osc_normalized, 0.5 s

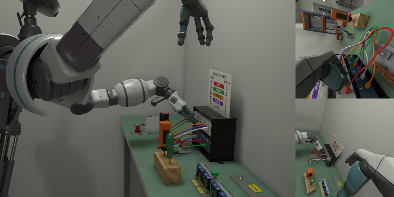R 500 -334 1456, 0 0 -100, 100 0 0, 119, tips 21 -14 152, 30 130 154, 6 130 155. L 899 -69 1041, 58 -47 -67, 60 80 -4, 0, tips 22 -45 152, 24 -72 155, 9 -54 87. Base. Camera -442 -1000 1470, 72 67 -19, 69 -73 2

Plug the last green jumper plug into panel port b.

[0.000, 0.000, 0.000, 0.000, 0.000, 0.000, -1.00, 0.000, 0.000, 0.000, 0.000, 0.000, 0.000, 0.000, 0.000, 0.000, 0.075, -0.037, -0.003, 0.000, 0.000, 0.000, 1.00, 0.008, -0.012, -0.007, 0.003, 0.011, -0.011, 0.000, 0.001, -0.038, 0.000, 0.000, 0.000]
